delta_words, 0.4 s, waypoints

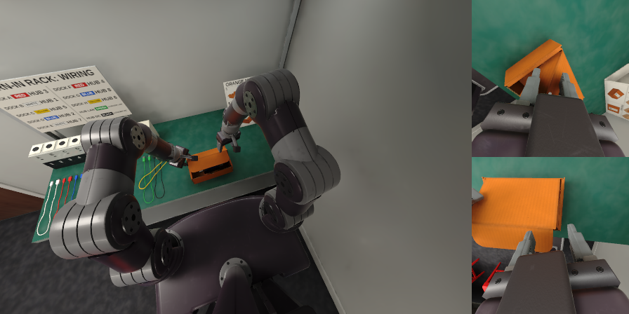R -48 639 431, -17 98 8, 84 10 53, 61. L -255 720 401, 7 93 36, 33 -36 87, 37. Base. Camera 1653, 0 86 50, 100 0 0

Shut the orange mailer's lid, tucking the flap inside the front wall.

R left 27 up 2 near 21 tipaway 10 ccw 47 tipright 12 open 5 L right 1 down 1 tipaway 0 close 1 B500500500
